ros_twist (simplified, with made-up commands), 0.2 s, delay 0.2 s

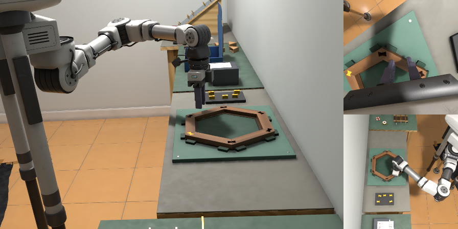R 644 -179 883, -1 -1 -100, 80 61 -1, 30. Camera -61 -1130 1327, 49 79 -38, 83 -55 -7

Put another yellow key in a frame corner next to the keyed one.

twist: {linear: {x: 0.200, y: 0.180, z: -0.002}, angular: {x: -0.02, y: 0.01, z: -1.27}}
gripper: {position: 0.030}
